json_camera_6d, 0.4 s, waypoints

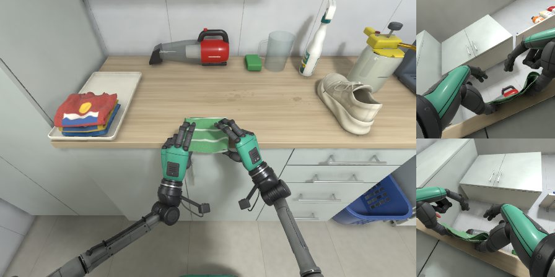R 38 -5 607, -66 -39 64, -7 -82 -57, 69, tips 15 5 125, 23 90 126, 6 89 125, -10 40 66, -22 39 60. L -53 -4 600, 23 -65 72, -2 74 67, 70, tips 15 -5 124, 24 -91 126, 7 -89 125, -10 -40 66, -21 -39 59. Base. Head 0 46. Camera 1371, 0 -65 -76
{"right": {"position": [0.038, -0.005, 0.607], "rotation": [-0.746, 0.421, -0.515, -0.068, -0.819, -0.570], "gripper": 0.069, "thumb": [0.015, 0.005, 0.125], "index": [0.023, 0.090, 0.126], "middle": [0.006, 0.089, 0.125], "ring": [-0.010, 0.040, 0.066], "little": [-0.022, 0.039, 0.060]}, "left": {"position": [-0.053, -0.004, 0.600], "rotation": [0.973, 0.168, -0.159, -0.018, 0.740, 0.672], "gripper": 0.070, "thumb": [0.015, -0.005, 0.124], "index": [0.024, -0.091, 0.126], "middle": [0.007, -0.089, 0.125], "ring": [-0.010, -0.040, 0.066], "little": [-0.021, -0.039, 0.059]}, "base": [0.000, 0.000, 0.000], "head": [0.001, 0.801]}

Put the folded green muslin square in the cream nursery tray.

{"right": {"position": [0.039, -0.004, 0.609], "rotation": [-0.754, 0.408, -0.514, -0.065, -0.826, -0.560], "gripper": 0.065, "thumb": [0.015, 0.008, 0.125], "index": [0.023, 0.088, 0.126], "middle": [0.006, 0.085, 0.125], "ring": [-0.009, 0.041, 0.066], "little": [-0.021, 0.039, 0.060]}, "left": {"position": [-0.054, -0.002, 0.603], "rotation": [0.978, 0.150, -0.143, -0.015, 0.740, 0.672], "gripper": 0.058, "thumb": [0.015, -0.015, 0.124], "index": [0.024, -0.085, 0.126], "middle": [0.007, -0.083, 0.125], "ring": [-0.010, -0.040, 0.065], "little": [-0.022, -0.039, 0.059]}, "base": [0.000, 0.000, 0.000], "head": [0.002, 0.801]}
